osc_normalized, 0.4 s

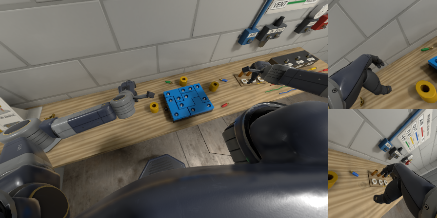R 412 -651 201, 20 -27 -94, 75 -57 33, 68, tips 15 5 125, 24 88 126, 7 88 126, -10 40 66, -22 39 59. L 501 21 180, 33 -9 -94, -94 0 -33, 67, tips 15 -6 124, 24 -87 126, 6 -88 126, -10 -40 66, -22 -39 60. Base. Head -17 60. Camera 97 -22 661, 47 -15 -87, -30 -96 0

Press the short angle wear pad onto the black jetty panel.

[0.000, 0.002, 0.001, 0.000, 0.000, 0.000, -0.41, 0.000, 0.000, 0.000, 0.000, 0.000, 0.000, 0.000, 0.000, 0.000, 0.000, 0.000, 0.000, 0.000, 0.000, 0.000, -0.031, 0.587, 0.029, -0.025, 0.013, 0.084, -0.41, 0.000, 0.000, 0.000, 0.000, 0.000, 0.000, 0.000, 0.000, 0.000, 0.000, 0.000, 0.000, 0.000, 0.000, 0.000, 0.000, 0.000, 0.000, 0.000, 0.000]
